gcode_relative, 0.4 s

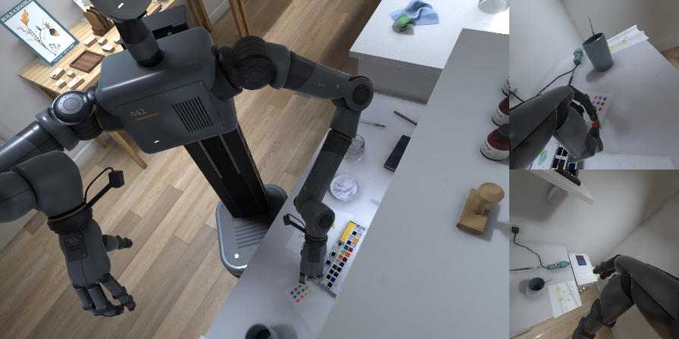R 494 -107 1258, 0 0 -100, 100 0 0, 96, tips 17 -13 122, 29 106 123, 6 107 125, -18 107 121. L 434 212 770, -5 -15 -99, -95 30 1, 2, tips 17 -31 108, 25 -56 110, 6 -44 70, -13 -41 62. Base. Camera 710 230 1796, -56 -9 -82, 17 96 -22

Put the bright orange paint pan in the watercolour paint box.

T2 G91 G1 X-9.5 Y39.0 Z1.1 A-1.0 B1.8 C16.1 S0.0
